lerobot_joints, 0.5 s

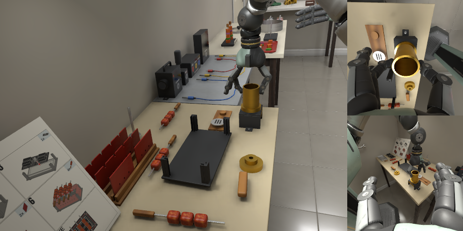R joints -20 57 52 132 -63 50 157, 364 -245 314, 22 96 -16, 97 -22 2, 126, tips 0 -75 145, 23 74 147, 0 74 147, -23 74 147. L joints 134 -3 -133 102 -38 35 -147, 485 -18 132, -1 0 -100, -94 -34 1, 49, tips 0 35 145, 23 -78 145, 0 -31 146, -23 -78 145. Torso joints 715. Base. Camera 29 764 515, 66 -60 -46, -71 -69 -12
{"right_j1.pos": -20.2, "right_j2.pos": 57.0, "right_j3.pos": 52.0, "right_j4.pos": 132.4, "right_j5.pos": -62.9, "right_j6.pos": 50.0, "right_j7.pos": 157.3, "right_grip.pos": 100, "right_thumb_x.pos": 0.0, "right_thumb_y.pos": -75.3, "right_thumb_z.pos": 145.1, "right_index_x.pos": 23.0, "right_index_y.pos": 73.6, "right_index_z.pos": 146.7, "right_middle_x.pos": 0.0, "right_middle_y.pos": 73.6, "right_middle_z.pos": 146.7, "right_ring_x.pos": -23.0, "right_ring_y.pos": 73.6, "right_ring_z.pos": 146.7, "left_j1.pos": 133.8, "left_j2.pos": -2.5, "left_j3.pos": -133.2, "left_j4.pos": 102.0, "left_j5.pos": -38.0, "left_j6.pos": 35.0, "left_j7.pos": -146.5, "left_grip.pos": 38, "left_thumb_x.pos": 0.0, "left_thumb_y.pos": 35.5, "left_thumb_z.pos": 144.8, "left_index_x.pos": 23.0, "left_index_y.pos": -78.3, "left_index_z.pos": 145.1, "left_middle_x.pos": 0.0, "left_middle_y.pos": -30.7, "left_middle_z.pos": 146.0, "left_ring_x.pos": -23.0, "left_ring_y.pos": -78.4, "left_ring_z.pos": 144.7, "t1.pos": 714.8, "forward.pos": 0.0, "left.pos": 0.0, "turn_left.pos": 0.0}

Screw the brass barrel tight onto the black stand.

{"right_j1.pos": -20.2, "right_j2.pos": 57.1, "right_j3.pos": 51.9, "right_j4.pos": 132.3, "right_j5.pos": -62.9, "right_j6.pos": 50.0, "right_j7.pos": 157.2, "right_grip.pos": 100, "right_thumb_x.pos": 0.0, "right_thumb_y.pos": -75.3, "right_thumb_z.pos": 145.1, "right_index_x.pos": 23.0, "right_index_y.pos": 73.6, "right_index_z.pos": 146.8, "right_middle_x.pos": 0.0, "right_middle_y.pos": 73.6, "right_middle_z.pos": 146.8, "right_ring_x.pos": -23.0, "right_ring_y.pos": 73.6, "right_ring_z.pos": 146.8, "left_j1.pos": 133.9, "left_j2.pos": -2.7, "left_j3.pos": -133.5, "left_j4.pos": 101.8, "left_j5.pos": -37.7, "left_j6.pos": 35.3, "left_j7.pos": -148.5, "left_grip.pos": 27, "left_thumb_x.pos": 0.0, "left_thumb_y.pos": 8.4, "left_thumb_z.pos": 136.8, "left_index_x.pos": 23.0, "left_index_y.pos": -77.4, "left_index_z.pos": 144.8, "left_middle_x.pos": 0.0, "left_middle_y.pos": 5.2, "left_middle_z.pos": 133.0, "left_ring_x.pos": -23.0, "left_ring_y.pos": -77.6, "left_ring_z.pos": 145.0, "t1.pos": 714.8, "forward.pos": 0.1, "left.pos": -0.1, "turn_left.pos": 0.0}
